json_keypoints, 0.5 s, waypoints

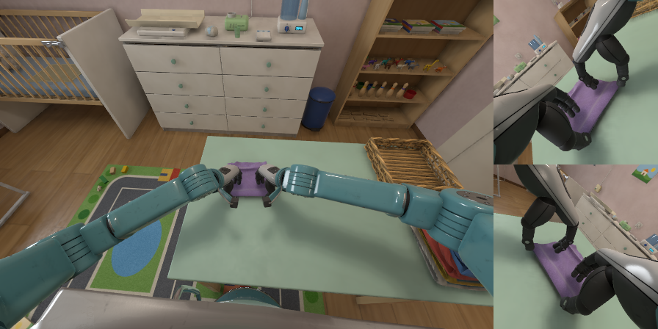R 470 -22 819, 0 10 -100, 89 45 4, 43, tips 15 18 124, 21 76 125, 4 76 125. L 459 78 820, 2 -10 -100, -97 26 -4, 44, tips 15 -17 124, 21 -76 125, 4 -76 125. Base. Camera 136 7 1374, 61 5 -79, 9 -100 0
{"right": {"points": [470.0, -33.8, 938.2, 441.5, -36.7, 817.4, 497.9, -8.2, 820.0], "thumb": [15.3, 18.0, 124.0], "index": [20.7, 76.3, 125.5], "middle": [4.1, 76.0, 125.4]}, "left": {"points": [456.2, 89.6, 939.1, 427.7, 86.2, 818.3, 489.4, 69.8, 821.1], "thumb": [15.1, -17.4, 124.0], "index": [20.8, -76.5, 124.9], "middle": [4.3, -76.1, 125.2]}, "base": [0.0, 0.0, 0.000]}

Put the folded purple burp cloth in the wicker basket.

{"right": {"points": [469.9, -33.8, 934.6, 441.4, -36.7, 813.8, 497.8, -8.1, 816.4], "thumb": [15.4, 17.9, 124.0], "index": [20.7, 76.5, 125.5], "middle": [4.1, 75.9, 125.5]}, "left": {"points": [456.2, 90.5, 936.2, 427.6, 87.1, 815.4, 489.5, 70.6, 818.2], "thumb": [15.2, -17.1, 124.0], "middle": [4.3, -76.2, 125.2]}, "base": [0.0, -0.1, 0.000]}
